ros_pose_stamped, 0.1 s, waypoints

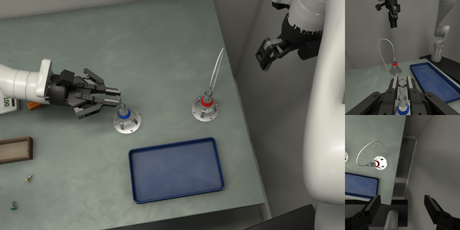R 470 -414 283, 0 0 -100, 0 -100 0, 85. L 574 -19 169, -37 -90 -24, -92 39 -4, 18. Camera 196 -62 886, 36 -12 -93, -34 -94 -1
right_pose: {position: {x: 0.4705, y: -0.4144, z: 0.2830}, orientation: {x: -1.000, y: 0.000, z: 0.000, w: 0.000}}
right_gripper: {position: 0.0853}
left_pose: {position: {x: 0.5736, y: -0.0193, z: 0.1694}, orientation: {x: 0.423, y: -0.664, z: 0.354, w: 0.505}}
left_gripper: {position: 0.0180}

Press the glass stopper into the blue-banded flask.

right_pose: {position: {x: 0.4705, y: -0.4144, z: 0.2831}, orientation: {x: -1.000, y: 0.000, z: 0.000, w: 0.000}}
left_pose: {position: {x: 0.5755, y: -0.0216, z: 0.1601}, orientation: {x: 0.445, y: -0.635, z: 0.360, w: 0.518}}
left_gripper: {position: 0.0009}
